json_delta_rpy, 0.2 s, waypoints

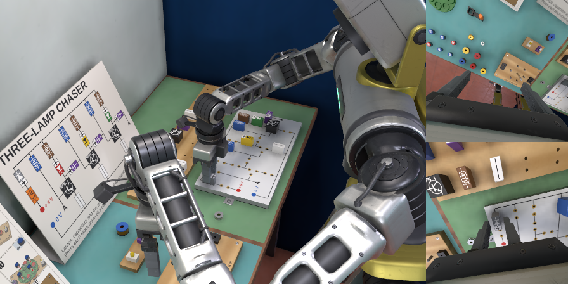R 370 -189 809, 0 0 -100, -25 -97 0, 30. L 408 206 1006, 0 0 -100, 0 -100 0, 110. Base. Camera 256 757 1704, 8 -77 -64, -99 -12 1

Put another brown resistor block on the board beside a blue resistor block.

{"right": {"position": {"x": 18.0, "y": 1.1, "z": 14.0}, "rotation": {"roll": -0.1, "pitch": -0.1, "yaw": 0.0}}, "left": {"position": {"x": -0.1, "y": 0.0, "z": -0.1}}}
